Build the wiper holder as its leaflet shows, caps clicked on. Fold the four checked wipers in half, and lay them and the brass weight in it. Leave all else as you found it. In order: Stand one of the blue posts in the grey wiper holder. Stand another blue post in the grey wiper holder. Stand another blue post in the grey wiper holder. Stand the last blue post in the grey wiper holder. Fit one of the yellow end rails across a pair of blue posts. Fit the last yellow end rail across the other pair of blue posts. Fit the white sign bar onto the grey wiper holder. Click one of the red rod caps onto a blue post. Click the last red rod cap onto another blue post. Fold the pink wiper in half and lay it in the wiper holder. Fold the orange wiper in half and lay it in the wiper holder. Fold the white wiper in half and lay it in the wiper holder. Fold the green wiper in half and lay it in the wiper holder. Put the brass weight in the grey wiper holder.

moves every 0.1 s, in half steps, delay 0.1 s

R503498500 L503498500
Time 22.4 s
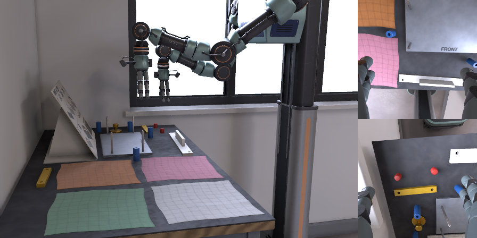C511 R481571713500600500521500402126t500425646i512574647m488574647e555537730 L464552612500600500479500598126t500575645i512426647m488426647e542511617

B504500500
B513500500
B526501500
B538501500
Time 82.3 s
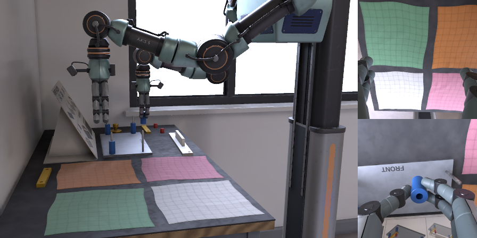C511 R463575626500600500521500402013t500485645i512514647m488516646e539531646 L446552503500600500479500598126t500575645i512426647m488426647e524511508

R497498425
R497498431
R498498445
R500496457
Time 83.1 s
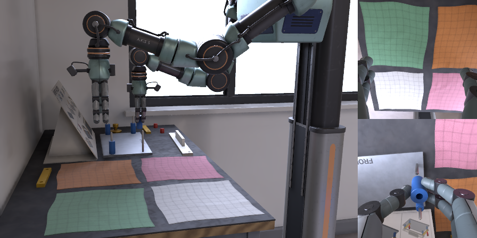C511 R462575605500600500521500402013t500485645i512514647m488516646e537537622 L446552503500600500479500598126t500575645i512426647m488426647e524511508

hold
R507498501
R510498504
R514500505497500500500
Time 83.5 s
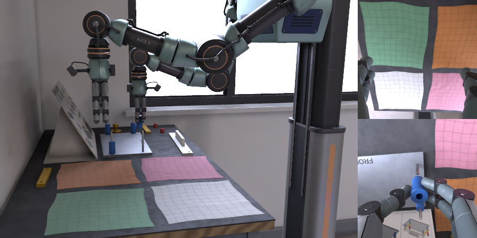C511 R462575605500600500521500402013t500485645i512514647m488516646e537537623 L446552503500600500479500598126t500575645i512426647m488426647e524511508

R514500505
R514502505497500500500
R511500502497500500500
R507500501
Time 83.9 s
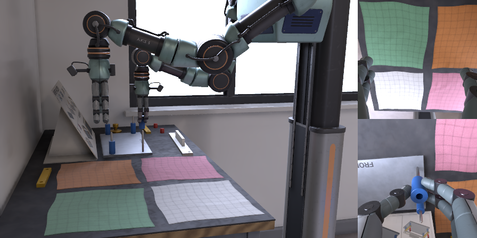C511 R464575606500600498521498402013t500485645i512514647m488516646e540538625 L446552503500600500479500598126t500575645i512426647m488426647e524511508

hold
R503498500
hold
R503498500
R503502500
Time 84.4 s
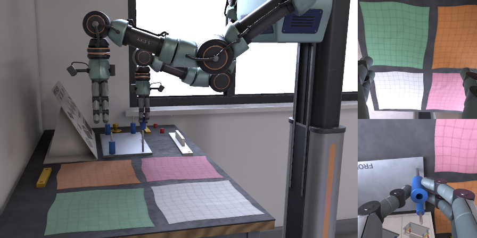C511 R465576607500600497521497402013t500485645i512514647m488516646e540538626 L446552503500600500479500598126t500575645i512426647m488426647e524511508

R503508500
R504510498
R504510498
R503510500
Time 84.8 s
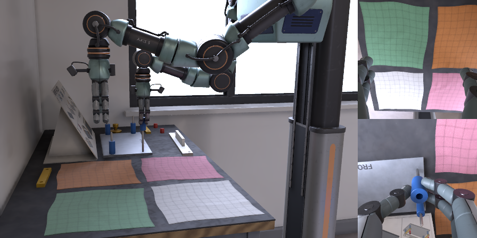C511 R465577607500600497521497402013t500485645i512514647m488516646e541538626 L446552503500600500479500598126t500575645i512426647m488426647e524511508

R501510499
R501510499
R503510500
R503510500
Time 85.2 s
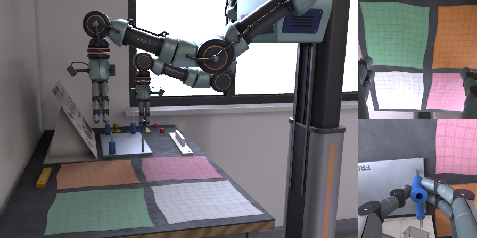C511 R465580607500600497521497402013t500485645i512514647m488516646e541538626 L446552503500600500479500598126t500575645i512426647m488426647e524511508

R503510500
R503510500
R503510500
R503510500
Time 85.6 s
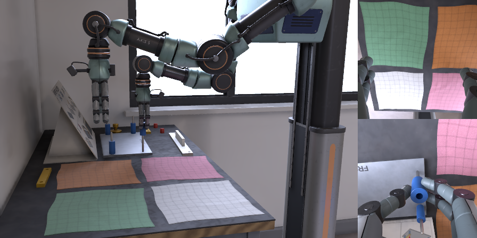C511 R465582607500600497521497402013t500485645i512514647m488516646e542538626 L446552503500600500479500598126t500575645i512426647m488426647e524511508

R503510500
R503510500
R504510498
R504512498
